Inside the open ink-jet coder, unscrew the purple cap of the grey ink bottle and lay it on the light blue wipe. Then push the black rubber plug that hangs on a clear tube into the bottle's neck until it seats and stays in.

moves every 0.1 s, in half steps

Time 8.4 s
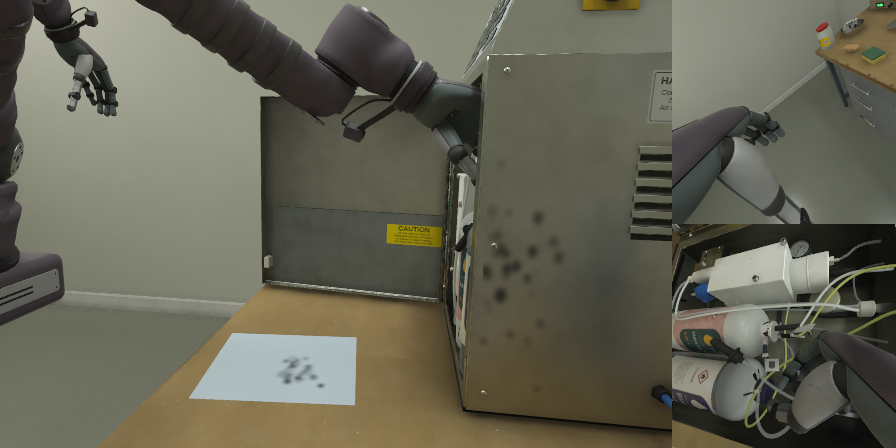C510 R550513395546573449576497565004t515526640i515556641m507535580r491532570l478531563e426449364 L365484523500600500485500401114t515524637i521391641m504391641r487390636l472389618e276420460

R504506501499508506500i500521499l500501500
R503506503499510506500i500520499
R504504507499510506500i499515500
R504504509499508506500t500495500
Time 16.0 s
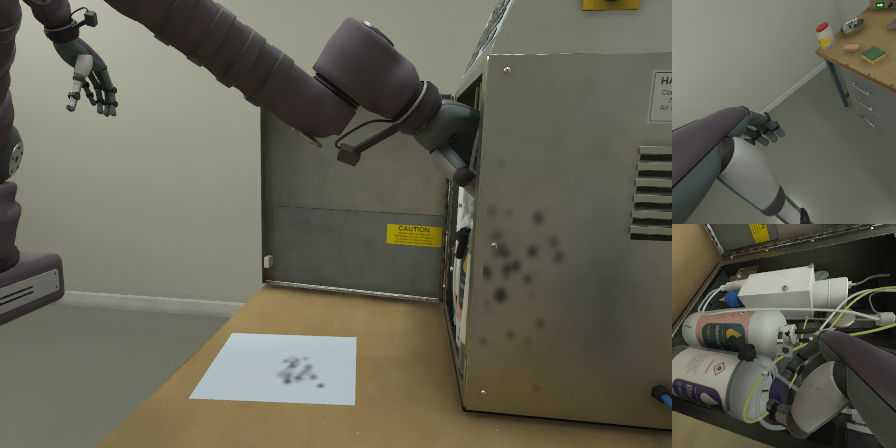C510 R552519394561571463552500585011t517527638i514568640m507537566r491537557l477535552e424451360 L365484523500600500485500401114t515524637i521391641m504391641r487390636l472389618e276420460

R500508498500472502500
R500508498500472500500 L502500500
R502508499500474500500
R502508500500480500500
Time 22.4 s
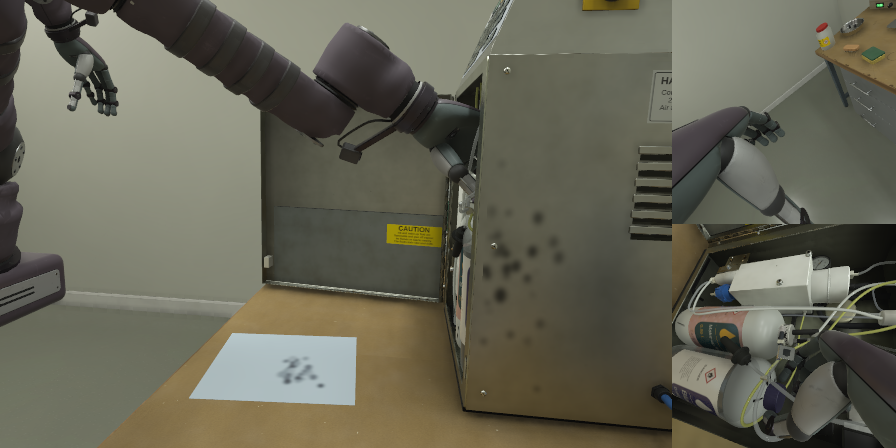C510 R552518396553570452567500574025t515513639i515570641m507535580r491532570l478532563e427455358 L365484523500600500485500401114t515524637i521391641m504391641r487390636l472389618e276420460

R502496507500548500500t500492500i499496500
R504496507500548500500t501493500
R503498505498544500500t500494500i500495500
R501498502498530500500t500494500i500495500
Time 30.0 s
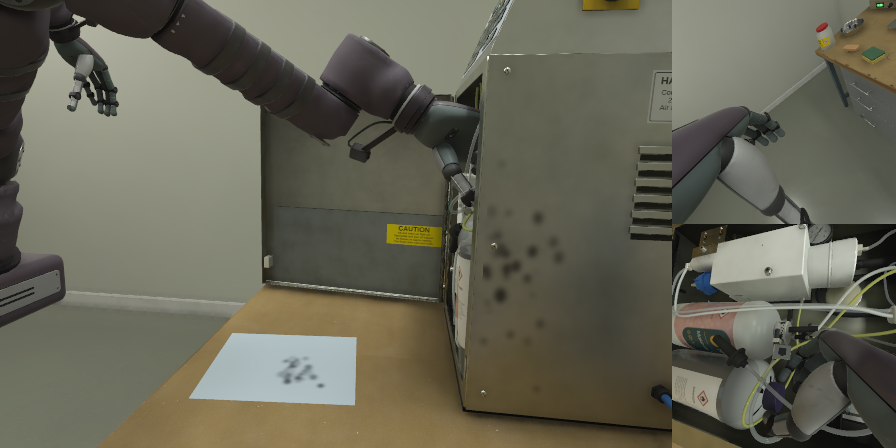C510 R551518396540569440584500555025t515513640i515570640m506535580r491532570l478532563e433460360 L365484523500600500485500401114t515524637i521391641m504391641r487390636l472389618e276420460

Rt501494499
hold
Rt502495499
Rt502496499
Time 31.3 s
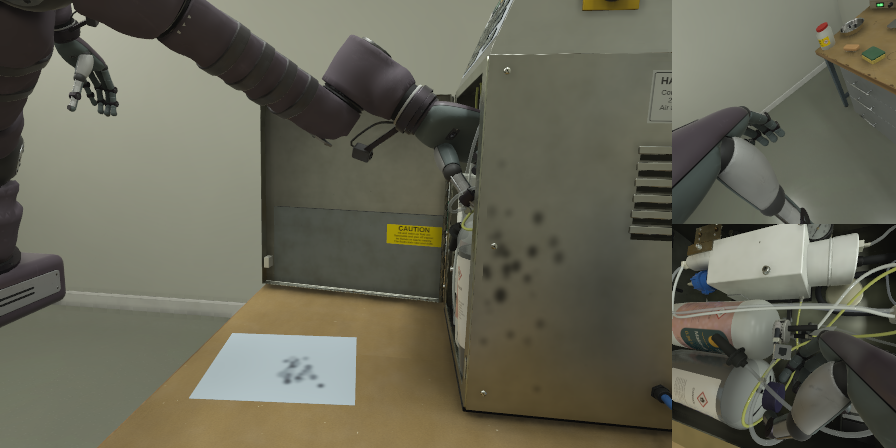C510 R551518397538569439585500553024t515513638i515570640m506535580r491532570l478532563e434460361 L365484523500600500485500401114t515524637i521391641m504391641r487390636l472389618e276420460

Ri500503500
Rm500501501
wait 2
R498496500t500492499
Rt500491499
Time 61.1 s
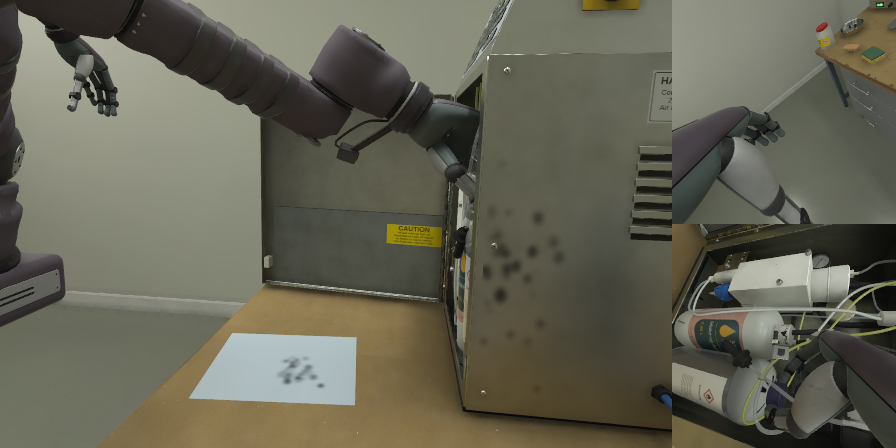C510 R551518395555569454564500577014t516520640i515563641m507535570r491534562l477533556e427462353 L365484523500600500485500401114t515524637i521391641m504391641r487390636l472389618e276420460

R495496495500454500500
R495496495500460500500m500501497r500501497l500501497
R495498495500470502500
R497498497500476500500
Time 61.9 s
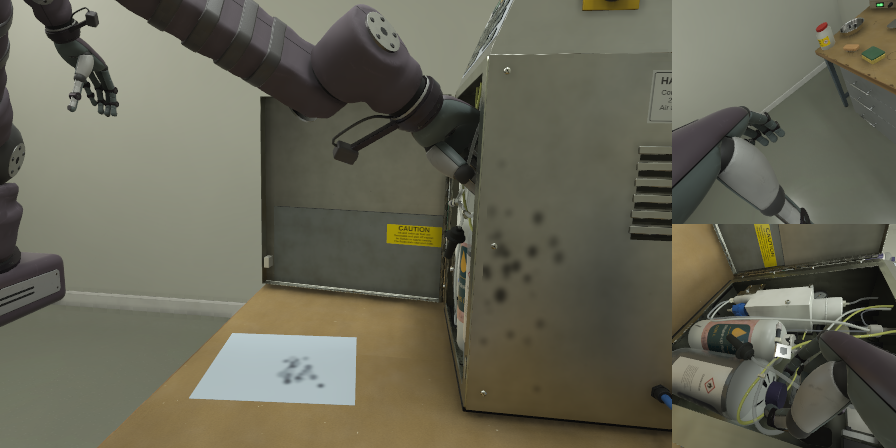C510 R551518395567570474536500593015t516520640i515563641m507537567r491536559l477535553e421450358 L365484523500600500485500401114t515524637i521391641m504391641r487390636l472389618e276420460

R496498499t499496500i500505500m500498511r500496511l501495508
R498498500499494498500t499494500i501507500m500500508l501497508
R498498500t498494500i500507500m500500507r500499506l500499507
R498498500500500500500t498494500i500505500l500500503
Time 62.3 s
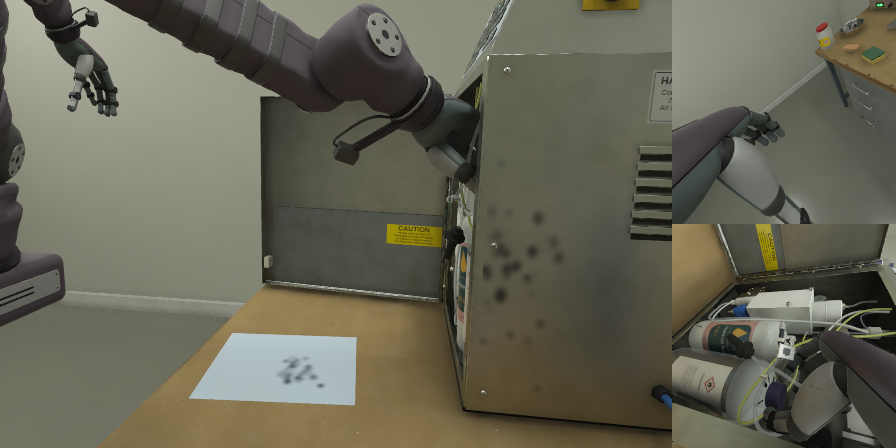C510 R551518395568570476534500594022t515516639i515570641m507536579r491532569l478532563e421453355 L365484523500600500485500401114t515524637i521391641m504391641r487390636l472389618e276420460

R501496496498508500500i500503500r500500501l500500501e502474525
R498498501498514500500t499495500e502464533
R494500507500516500500t500495500
R494500507500516500500i500501500
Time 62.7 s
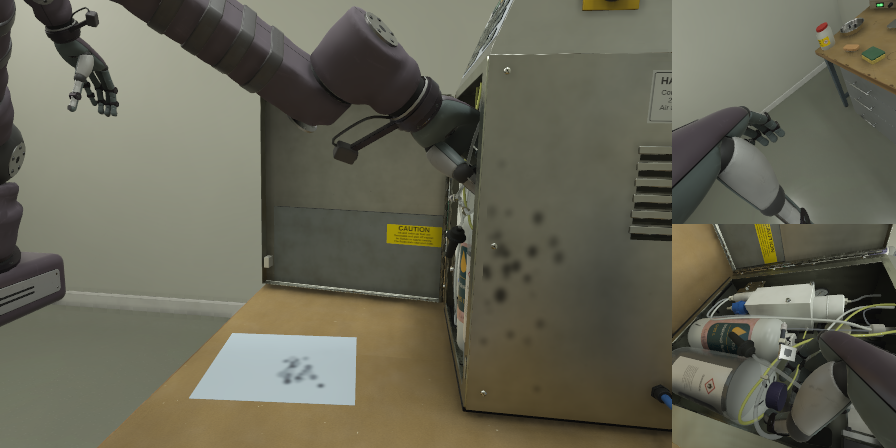C510 R551518395566570471540501592023t514515639i515571641m507535580r491532570l478531563e422449359 L365484523500600500485500401114t515524637i521391641m504391641r487390636l472389618e276420460

R497498503500518498500t500495500
R500494502500524498500
R499494506500534498500i501500500
R500494508500542498500i500500501
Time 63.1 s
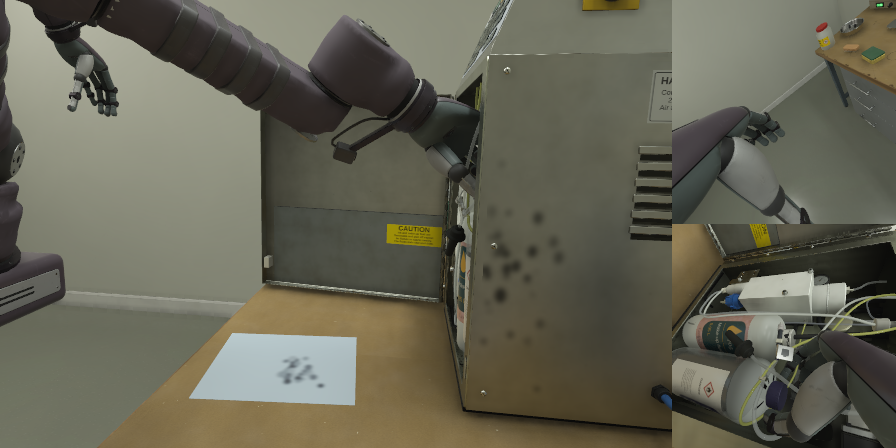C510 R551518395561570462552500585024t514515639i515571641m507536580r491532570l478531563e423459352 L365484523500600500485500401114t515524637i521391641m504391641r487390636l472389618e276420460

R500496508500546500500t501495500i499500500
R502494509500548500500
R502494509500548500500t501494500
R502494509500548500500t500508500i500495500
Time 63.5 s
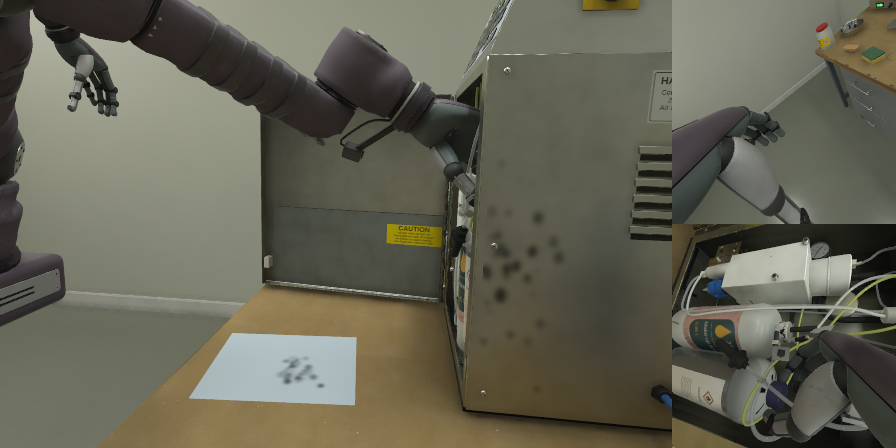C510 R551518396549570447574500568023t515514639i515569640m507536580r491532570l478531563e430462355 L365484523500600500485500401114t515524637i521391641m504391641r487390636l472389618e276420460

R502496507500548500500t500509500
R500496506500540500500i500495500
R500496506500526500500t500501500i500495499
Rt501510498i501487496m500500497r500500497l500501497
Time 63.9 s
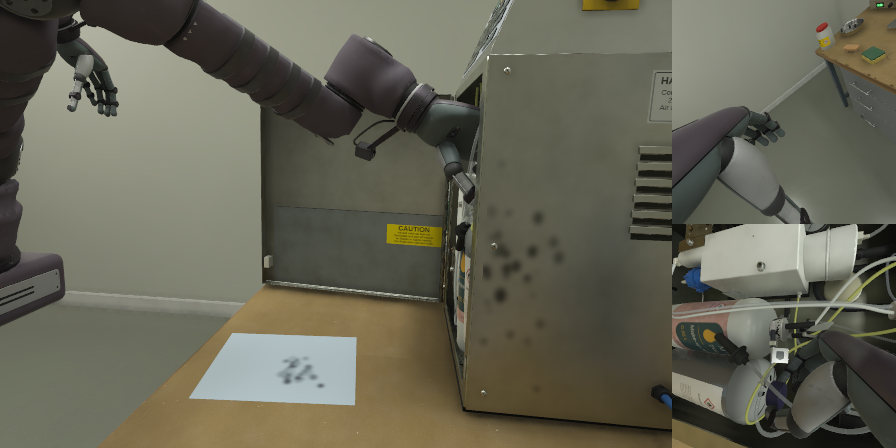C510 R551518396535570437588499548016t515519640i515564641m507535580r491532570l478531563e435461361 L365484523500600500485500401114t515524637i521391641m504391641r487390636l472389618e276420460

R500498502498504501500t501518496i502480493m500500496r500500496l500500497
R498498500498492501500t502521495i503479492m500500496l500500497
R497498497498476501500m500500496r500501496l500500497
R495498497500464502500m500500496l500501497
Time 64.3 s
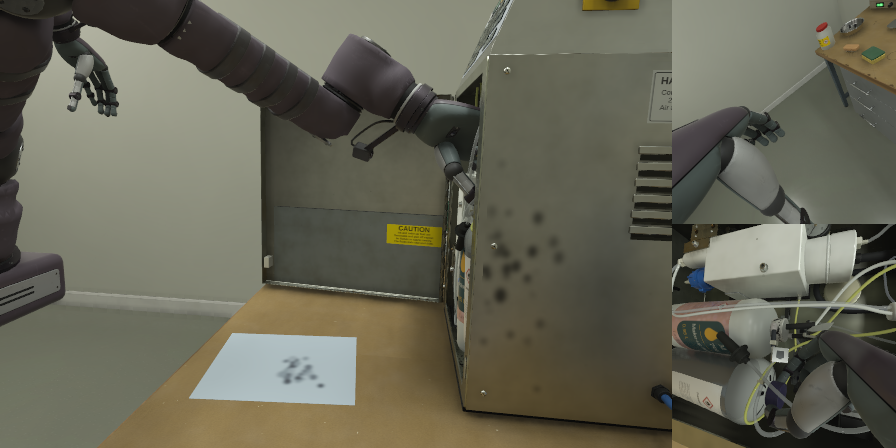C510 R551518396540569440584499554014t516520640i516563640m507536574r491533564l478532558e434462360 L365484523500600500485500401114t515524637i521391641m504391641r487390636l472389618e276420460

R493498496500456502500m500500496r500501497l500501497
R493498496500454502500m500500496r500501497l500501497
R493498496500452502500
R493498494500452500500m500500496r500501497l500501497
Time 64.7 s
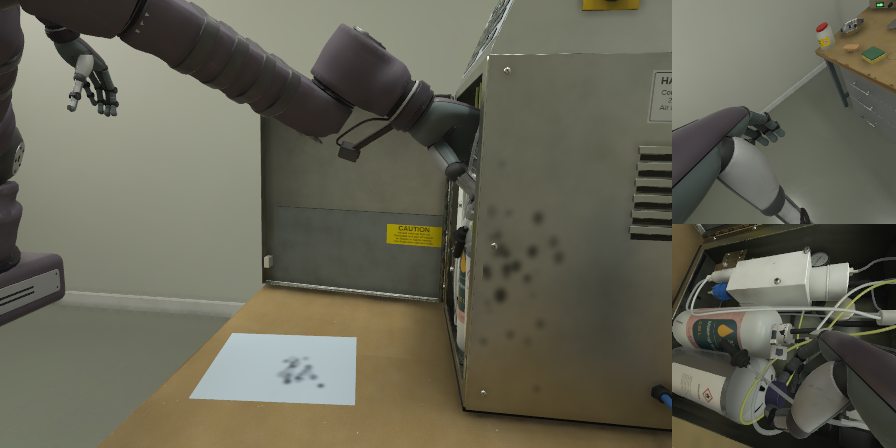C510 R551518396554569453566500575014t516520640i516563640m507536570r491534561l478533555e428462353 L365484523500600500485500401114t515524637i521391641m504391641r487390636l472389618e276420460

R493498494500452500500
R493500494500458500500m500501497r500501497l499501498
R495500495500466502500
R497500497500474502500
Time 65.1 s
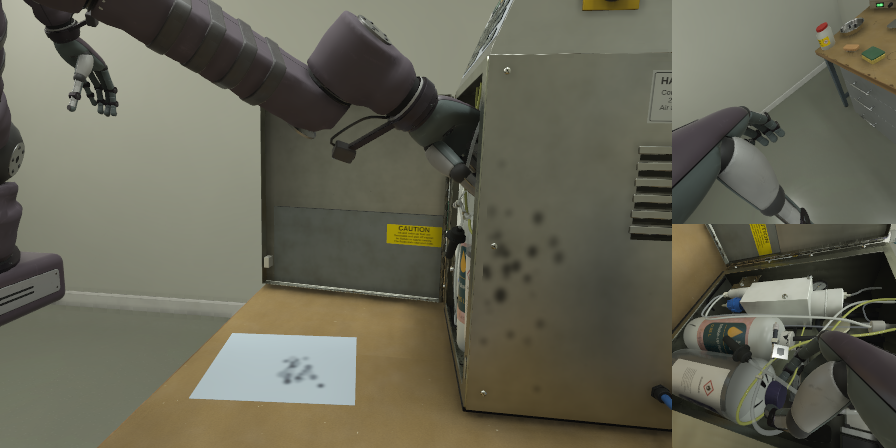C510 R551518395564570468545499589015t516520640i516563640m507537566r491535558l477534552e422457353 L365484523500600500485500401114t515524637i521391641m504391641r487390636l472389618e276420460

R500502498498478500500m500501499r500501500l500501499e498426565
R499500496499482498500
R497498495498486500500e505426586
Re504454557
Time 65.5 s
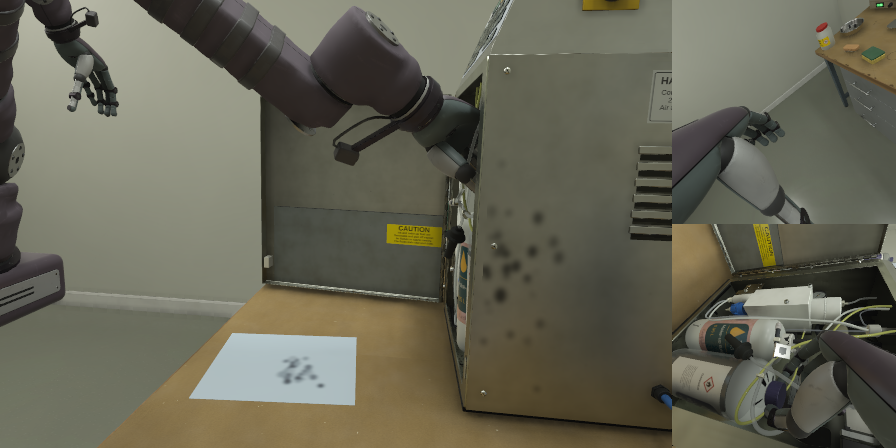C510 R551518395567569474536499593015t516520640i516563640m507537565r491536558l477535551e422444365 L365484523500600500485500401114t515524637i521391641m504391641r487390636l472389618e276420460

R494500499498496501500e503480528
Re499498504
hold
hold
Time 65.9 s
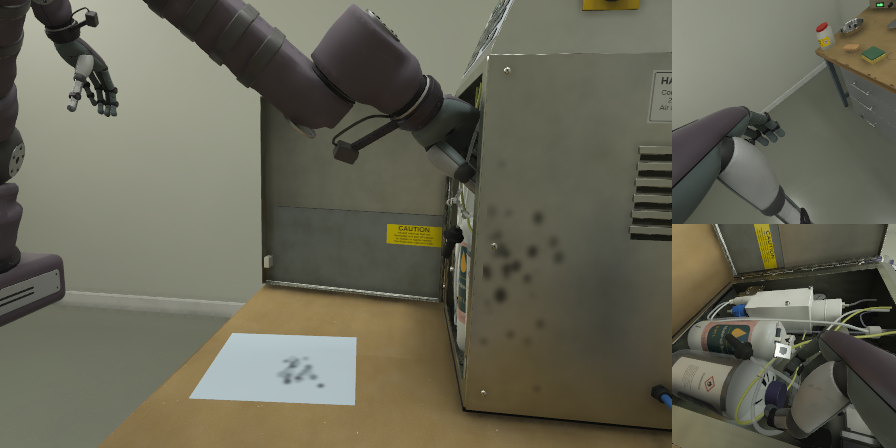C510 R551518395567570475536499593015t516520640i516563640m507538565r491536558l477535551e422441369 L365484523500600500485500401114t515524637i521391641m504391641r487390636l472389618e276420460

Ri501480493
R499498498498498500500t500514497i501486495m500499503r500499502l500499503
R499498498498496500500t499503499i500498499m500497509r500498506l500498505
Rt499495500i500506500m500500510r500496511l501496508
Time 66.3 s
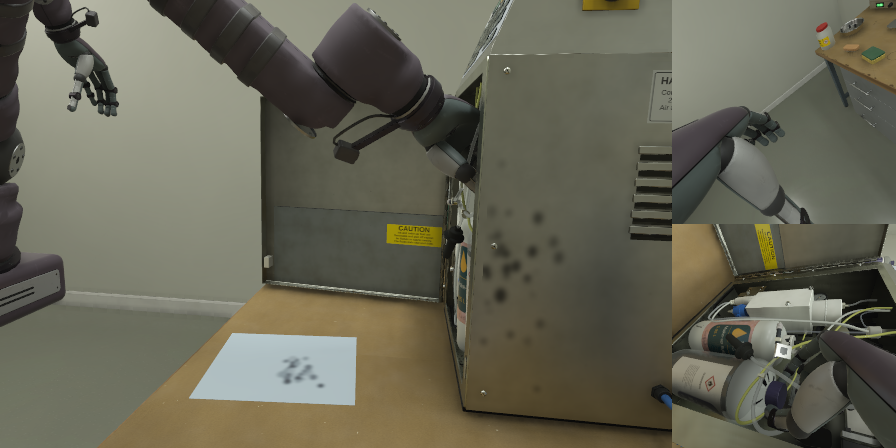C510 R551518395567570475535500594015t516520640i515563641m507536569r491535561l477534554e422440371 L365484523500600500485500401114t515524637i521391641m504391641r487390636l472389618e276420460

Rt499494500i500507500m500501509l501497507
R498498500499502498500t499493500i500506500m500500506r500499506l500499506
R497500503500514500500t500494500i501505500
R497500503500526500500e496590394
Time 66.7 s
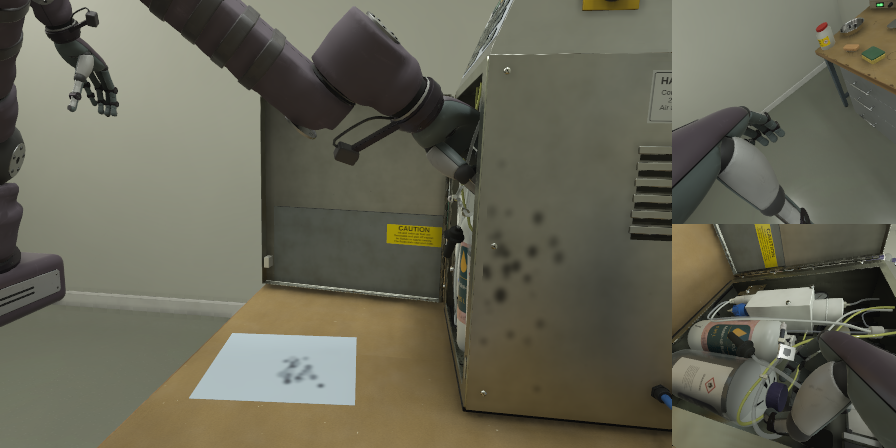C510 R551518396566570473538500592023t515515639i515571640m507535579r491532570l478532563e422442368 L365484523500600500485500401114t515524637i521391641m504391641r487390636l472389618e276420460

R497496503500536500500t500495500
R500492502499542498500
R501492504499546498500t500495500i500500501
R502492507499550498500i499500500
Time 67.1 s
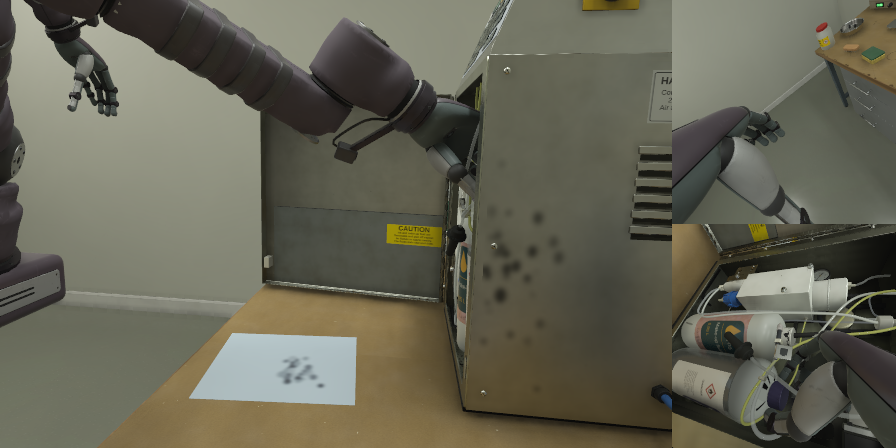C510 R551518396557570457559500581023t515515639i516571641m507535579r491532570l477532563e424457354 L365484523500600500485500401114t515524637i521391641m504391641r487390636l472389618e276420460

R502492509500550498500t500494500i499500500
R502494509500550498500
R502494507500550498500t501502500i500496500
R502494507500550500500t501508500i500495500
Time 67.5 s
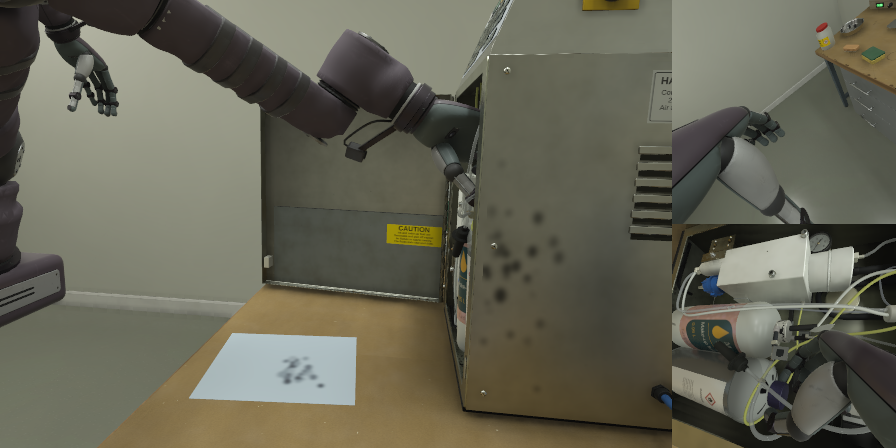C510 R551518396545570444578500563021t515516639i515568641m507535579r491532570l477532563e431460358 L365484523500600500485500401114t515524637i521391641m504391641r487390636l472389618e276420460

R502494507498546500500t500503500i500495500
R501494504498532500500t500503500i500501500
Rt500504499i500493498r500500499l500500499
R500496500500506500500t500512498i501486496m500500496r500500496l500500497
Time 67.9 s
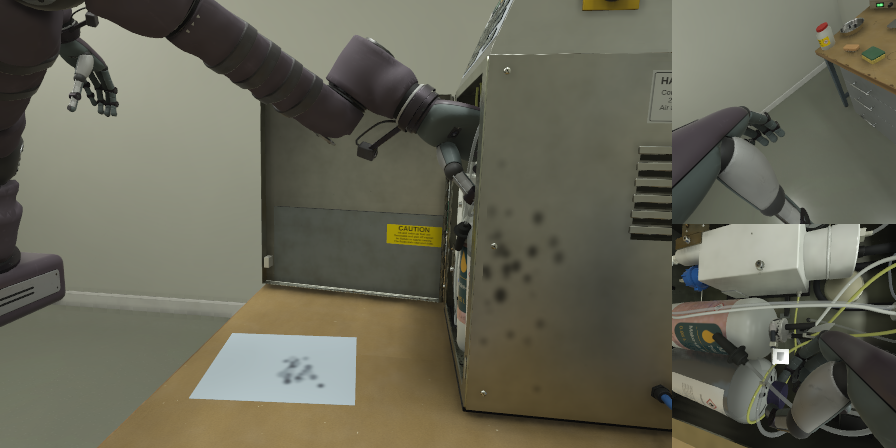C510 R551518396534569436589500547015t515521639i515566641m507535579r491532570l477532563e436459363 L365484523500600500485500401114t515524637i521391641m504391641r487390636l472389618e276420460

R498496500500496500500t501518496i502479493
R496496499500480500500t501519496i502480493m500500496r500500496l500501497
R495496497498466501500i502480493m500500496r500501496l500501497
R493496494498458501500m500500496l500501497
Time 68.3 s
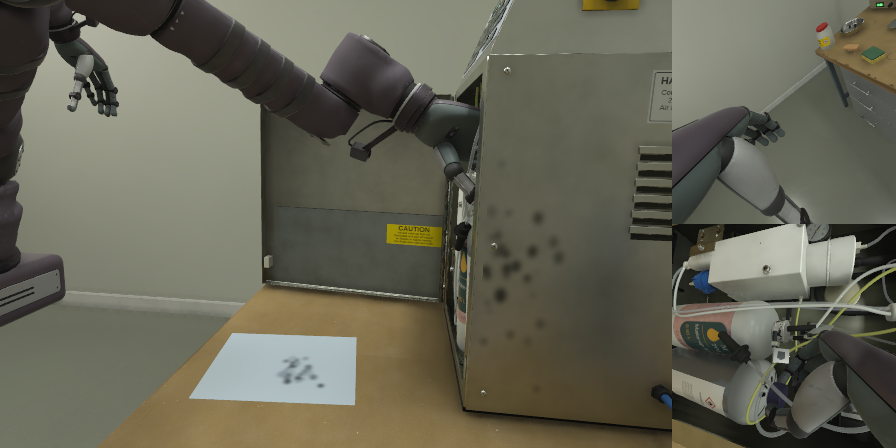C510 R551518396542569441581500558013t515521639i515563640m507535573r491533564l477533558e433459360 L365484523500600500485500401114t515524637i521391641m504391641r487390636l472389618e276420460

R493496494500454500500t501520495i502480493m500500496r500501497l500501497
R493496494500452500500m500500496r500501497l500501497
R495496495500452500500
R495496495500452500500m500501497r500501497l500501497
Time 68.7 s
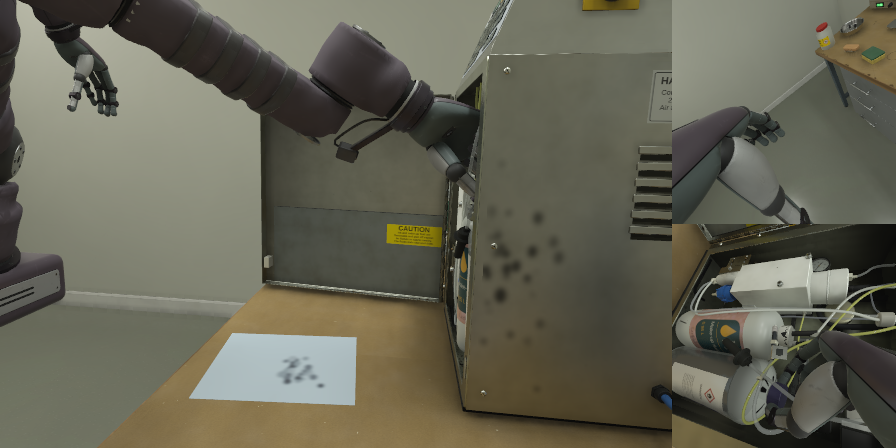C510 R551518395557569455562500579013t516521639i514563641m507536569r491534561l477534555e426459354 L365484523500600500485500401114t515524637i521391641m504391641r487390636l472389618e276420460

R495498495500456500500
R497498495500462500500i503480492m500501498r500501498l500501498
R497498495500470500500
R499502498500474500500
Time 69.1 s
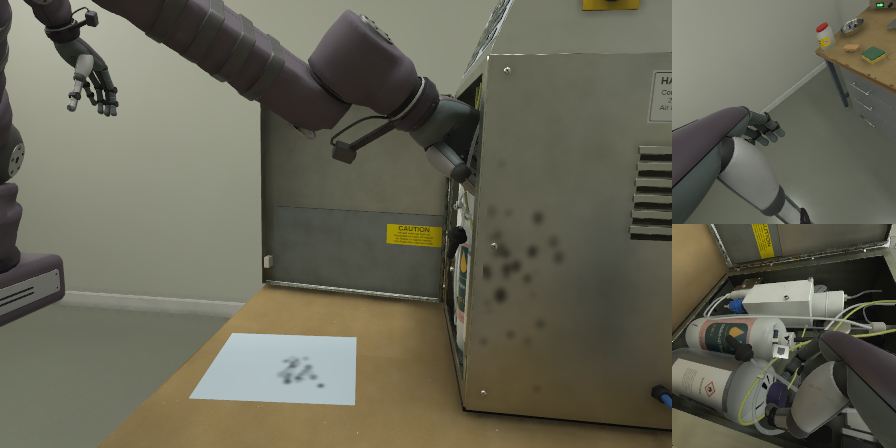C510 R551518395564570468545500590014t516521639i515563640m507537566r491535558l477535552e422452357 L365484523500600500485500401114t515524637i521391641m504391641r487390636l472389618e276420460

R499500498500478500500i502480493m500501499r500501499e508406609
R499496496498484500500t500513498i501487496m500500503r500499502l500499502e509426597
R499494496t500501500i501499499m500499507r500497507l501497506e506460559
R499496496499494498500t500493500i501506500m500498513r500498509l501496508e504486526
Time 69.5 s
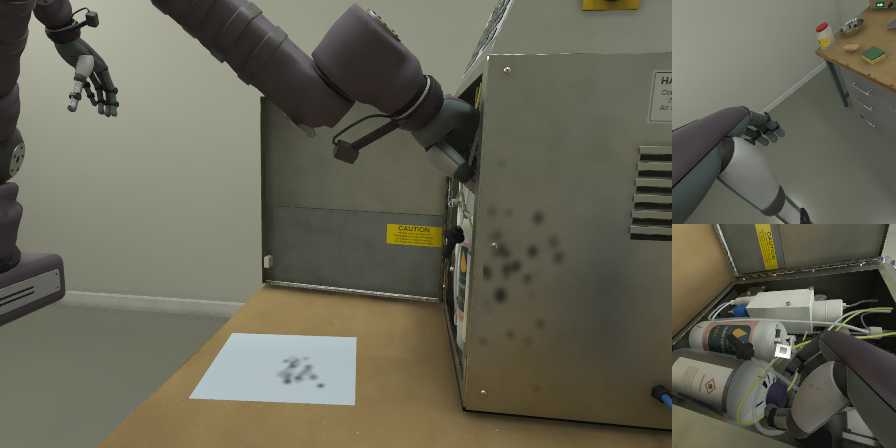C510 R551518395567570475535500594015t516520640i515563641m507536570r491534561l478534555e423439372 L365484523500600500485500401114t515524637i521391641m504391641r487390636l472389618e276420460

Rt499493500i501507500m500498510r500499508l500497508e502496509
R499498498500498498500t498493500i500507500r500499506l499500507
R498500500500502500500t499494500i500505500m500500502l500501503e499514479
R500502502500510500500l500501500e494550424
